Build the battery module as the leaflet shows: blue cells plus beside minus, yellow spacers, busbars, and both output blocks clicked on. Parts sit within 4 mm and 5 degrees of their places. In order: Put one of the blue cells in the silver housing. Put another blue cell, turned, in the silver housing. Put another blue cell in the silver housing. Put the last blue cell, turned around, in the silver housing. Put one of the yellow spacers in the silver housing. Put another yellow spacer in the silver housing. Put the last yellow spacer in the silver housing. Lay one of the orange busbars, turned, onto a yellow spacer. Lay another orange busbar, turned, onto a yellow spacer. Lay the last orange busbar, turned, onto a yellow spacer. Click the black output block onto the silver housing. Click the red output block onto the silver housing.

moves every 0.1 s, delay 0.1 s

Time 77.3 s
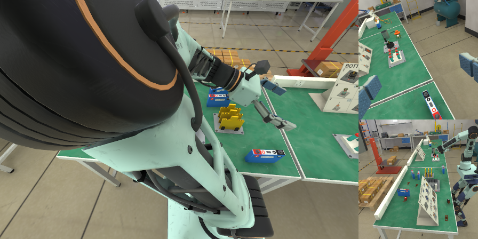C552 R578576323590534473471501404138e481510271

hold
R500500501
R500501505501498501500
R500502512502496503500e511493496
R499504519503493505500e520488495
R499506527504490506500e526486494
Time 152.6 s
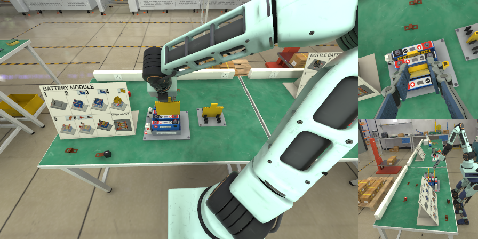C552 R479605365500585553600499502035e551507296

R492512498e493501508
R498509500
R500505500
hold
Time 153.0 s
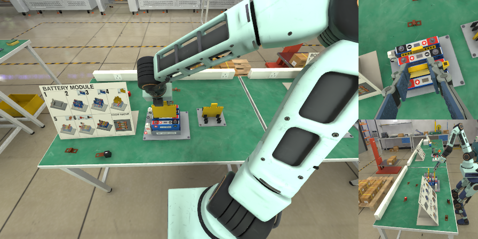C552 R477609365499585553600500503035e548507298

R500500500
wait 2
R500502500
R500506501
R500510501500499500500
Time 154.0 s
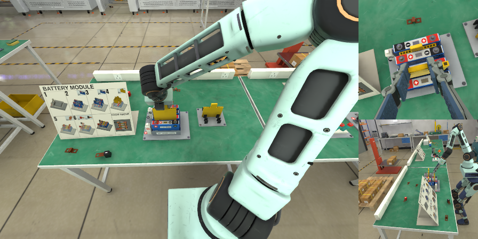C552 R477617365499585552600500503035e545509303

R500523500
R500524500
R500523501e497511520
R500523501e497513521
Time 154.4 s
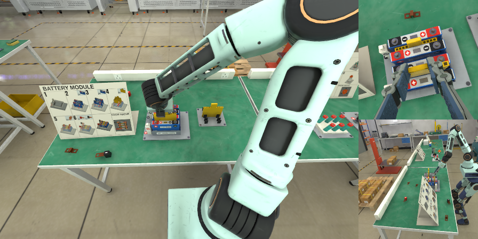C552 R477626365499585552600500503035e543511308

R500522501e497513519
R500519500
R500515500
R500509501
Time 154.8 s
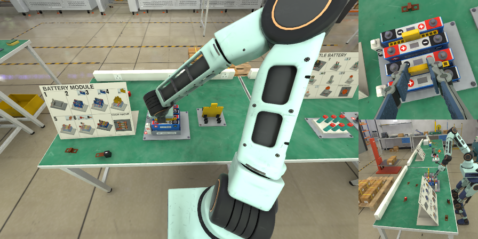C552 R477637365499585552600500503035e541518317

R500505501
R500502501
hold
R500501501501500501500
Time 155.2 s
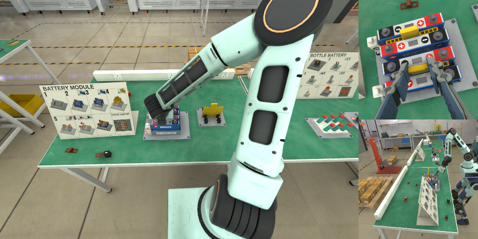C552 R477638365499585552600499503035e541518319

hold
hold
R500500500500500500500
hold
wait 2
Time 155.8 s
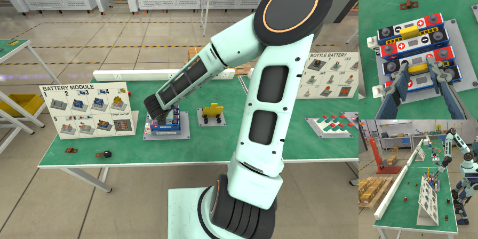C552 R477638365499585553600499503035e540518318

R500500500500500500510
hold
R500501501
R500501501500500501500
hold
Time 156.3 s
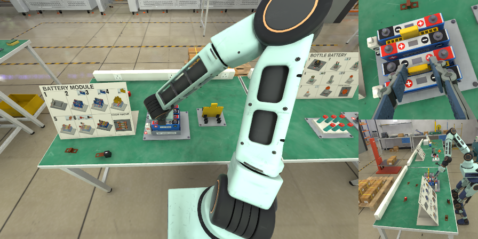C552 R477639365499585553600500503045e541519319

R500499500
R500498500
R500495500
R500491499
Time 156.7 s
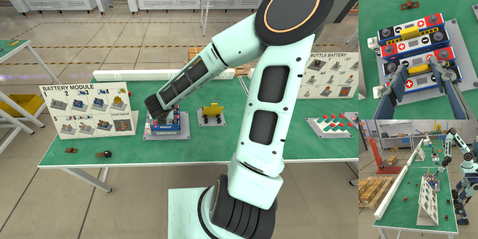C552 R477638365498585553600500503045e541518318

R500483500
R502476501
R509474503501500500500e510484474
R518476506502500500500e514485471
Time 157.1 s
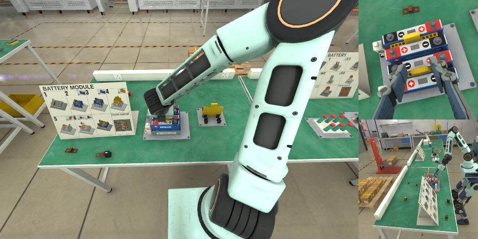C552 R477631365498585553600500503045e542514312

R530483510503500500500e517488471
R540492514504500500500e519491473
R548498517504500500500e521494476
R552501519505500500515e522498479
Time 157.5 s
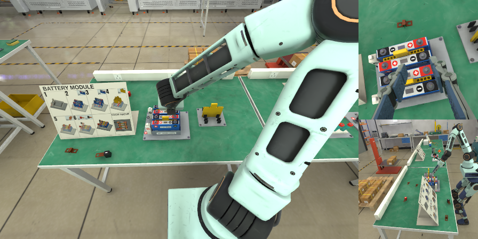C552 R492624370498582557600500503045e552508297

R554502519505500500500e524501483
R553502518505500500500e527504486
R553502519506500500500e530508488
R553502519506500500500e533512489
